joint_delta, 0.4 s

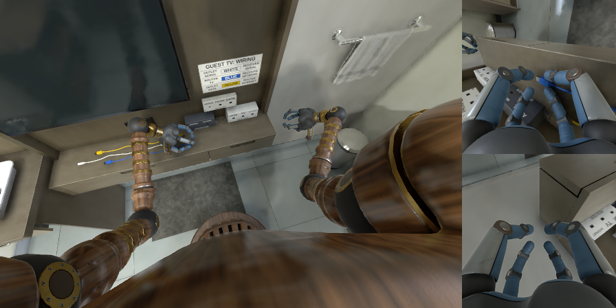R joints 55 18 -13 77 49 -88 -76, 650 -532 1, 54 46 -71, 59 39 71, 38, tips 0 -29 179, 29 0 179, 0 29 179, -29 0 179. L joints 19 15 -21 88 47 -97 -34, 644 78 30, 1 -66 -75, -72 52 -46, 38, tips 0 28 179, 29 0 179, 0 -29 179, -29 0 179. Torso joints 376. Base. Camera 97 -18 870, 44 -12 -89, -26 -97 0

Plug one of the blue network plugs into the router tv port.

R500501500499500500500501t500499500i500500500m500500500r500500500 L499499500491498509494488t500495500i491500500m500508500r506499500 B500500500
